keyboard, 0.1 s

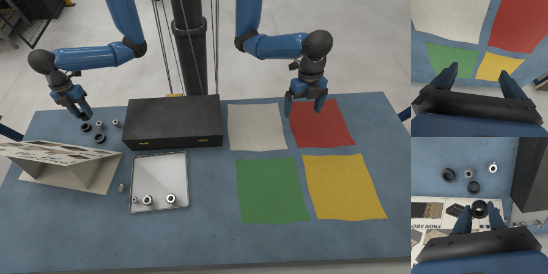R -519 611 431, 2 98 -21, 100 0 8, 37. L 323 560 388, 14 94 -31, 99 -11 10, 94. Base. Camera 788, -3 89 46, 100 4 0

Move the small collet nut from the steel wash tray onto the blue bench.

R> a17 f7 w14 x37
